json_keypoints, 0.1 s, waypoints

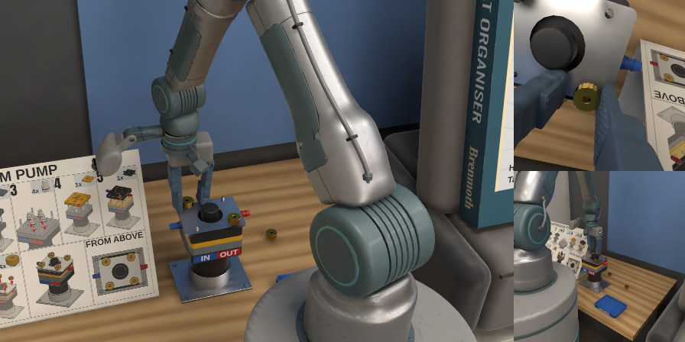R 496 175 183, 0 -1 -100, -4 100 -1, 32. Base. Camera -619 366 1086, 77 -24 -59, -26 -96 5
{"arm": {"points": [495.4, 175.4, 302.6, 496.7, 148.8, 182.8, 494.6, 200.8, 182.5]}, "base": [0.0, 0.0, 0.000]}

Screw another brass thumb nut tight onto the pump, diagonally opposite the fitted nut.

{"arm": {"points": [494.8, 175.0, 302.7, 496.7, 148.5, 182.9, 494.3, 199.6, 182.6]}, "base": [0.4, -0.1, 0.000]}
